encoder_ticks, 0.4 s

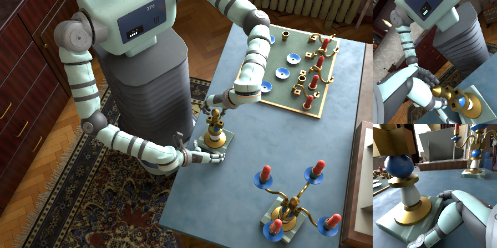R joints 39 26 -40 71 104 -50 13, 504 -14 13, -35 68 -64, 89 45 -1, 81, tips 21 -23 96, 20 97 99, 7 97 102. L joints 83 30 -60 68 153 -115 -48, 481 26 217, 0 0 -100, 77 64 0, 34, tips 13 -16 105, 20 -62 105, 5 -62 105. Torso joints 256. Base. Camera 986 -366 1258, -44 24 -87, 57 82 -6
2491,2338,1598,2852,3234,1480,2191,81,21,-23,96,20,97,99,7,97,102,2992,2394,1367,2817,3790,741,1507,34,13,-16,105,20,-62,105,5,-62,105,256,0,0,2048

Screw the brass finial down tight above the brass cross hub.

2486,2335,1601,2850,3235,1483,2178,81,10,-15,100,18,73,105,7,80,105,2934,2496,1389,3001,3584,1029,1725,34,13,-16,105,20,-63,105,5,-62,105,256,0,0,2048
